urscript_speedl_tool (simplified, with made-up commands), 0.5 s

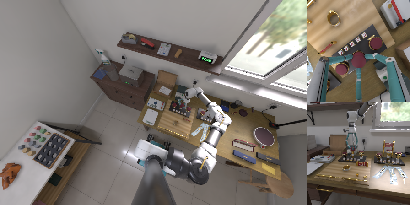R 339 1124 488, 0 100 0, -3 0 100, 43, tips 0 -28 198, 25 14 199, -23 14 199. Base. Camera 1259, 0 91 42, 100 0 0

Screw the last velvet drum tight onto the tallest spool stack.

speedl(in_tool([0.001, -0.001, 0.004, 0.00, 0.00, 0.35]), a=5)
rq_move(214)
set_thumb([0.000, 0.000, 0.000])
set_index([0.000, 0.000, 0.000])
set_middle([0.000, 0.000, 0.000])
set_base([0.000, 0.000, 0.000])
